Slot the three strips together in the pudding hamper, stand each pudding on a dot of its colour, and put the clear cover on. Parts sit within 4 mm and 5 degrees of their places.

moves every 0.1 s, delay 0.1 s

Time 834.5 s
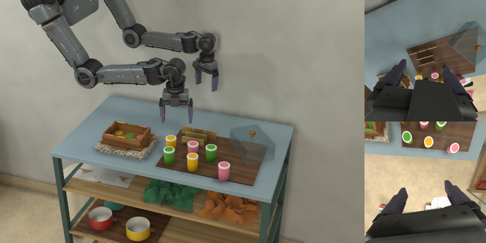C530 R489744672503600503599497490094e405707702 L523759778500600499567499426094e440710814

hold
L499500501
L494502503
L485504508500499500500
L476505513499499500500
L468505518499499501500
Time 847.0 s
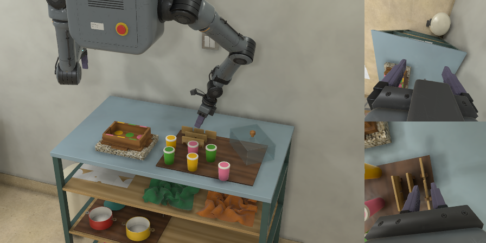C530 R514810776467594512534500594030e554690718 L370759820501600500530499595094e377720731

R499519499
R500513500e491503508
R501507500500500499470e495499508
R501503502e497499505
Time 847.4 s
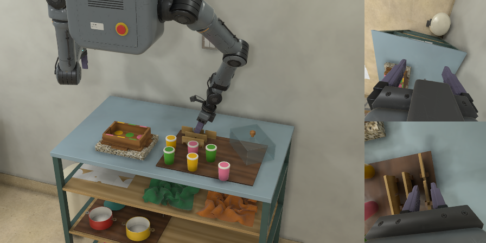C530 R514817775467594512534500594030e548693721 L370759820501600500530500596094e377720731

R500503500500500500500e498500504
hold
hold
hold
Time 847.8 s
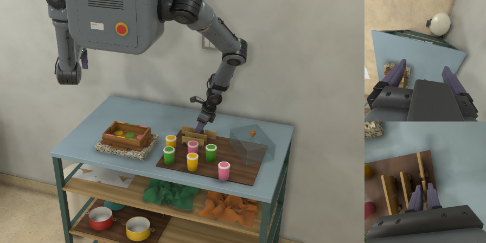C530 R514818776468594512534500594009e547693722 L370759820501600500530499596094e377720731

hold
hold
hold
R500490499
R497481499
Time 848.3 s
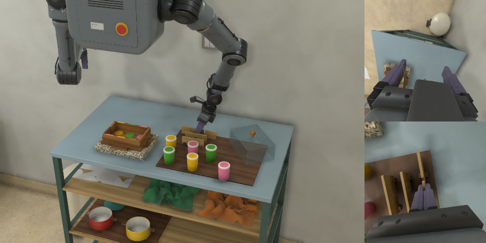C530 R514818775468594512534500594005e547693722 L370759820501600500530499595094e377720731

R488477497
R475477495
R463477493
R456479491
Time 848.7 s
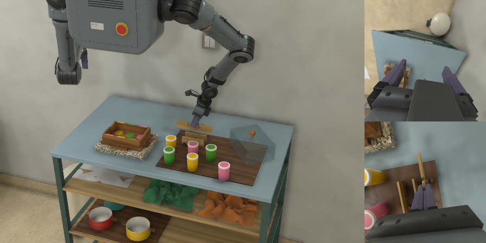C530 R506807774468594512534500594005e554689720 L370759820501600500530499596094e377720731

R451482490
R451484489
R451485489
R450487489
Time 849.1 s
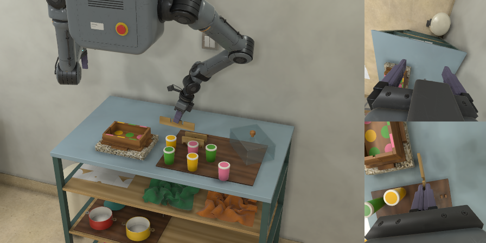C530 R485799769468594512534500594005e553690720 L370759820501600500530499596094e377720731

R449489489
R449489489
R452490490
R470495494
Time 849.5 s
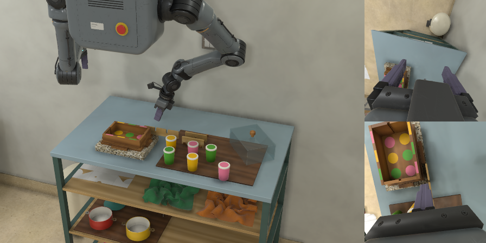C530 R462794764468594512534500594000e546694723 L370759820501600500530500596094e377720731

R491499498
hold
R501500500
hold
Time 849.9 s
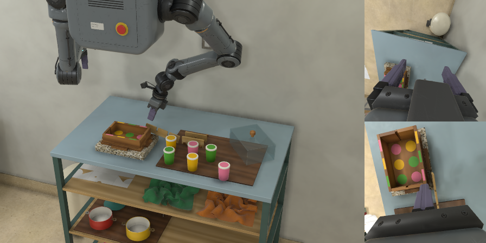C530 R457793763468594512534500594000e542696724 L370759820501600500530499595094e377720731

R502501500500500501524
R509505501500500503500
R518509501501500505500
R526514501501500508500
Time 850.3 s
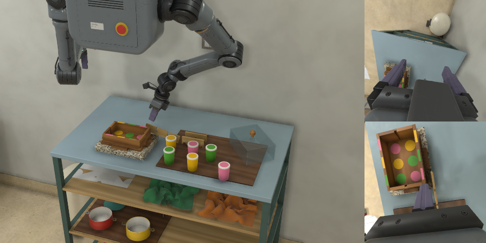C530 R460795763465593512534501594001e543696723 L370759820501600500530499596094e377720731

R530516501501500509500
R529515502501500509500
R524512502501500508500
R518509501501500506500
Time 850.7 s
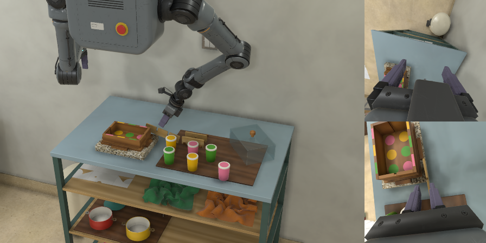C530 R472801764453587513533504594024e550694717 L370759820501600500530499596094e377720731

R512506501
R506503500500500501500
hold
hold
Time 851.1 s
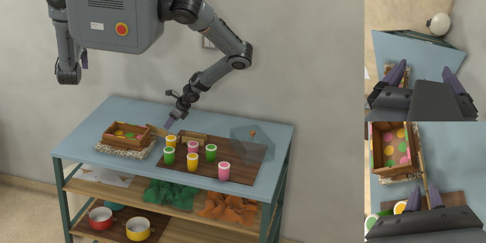C530 R477803764449585513533505594024e552694715 L370759820501600500530499596094e377720731

R495506501502500501500
R492512502504500501500
R491514501503500500500
R491513502502500500500
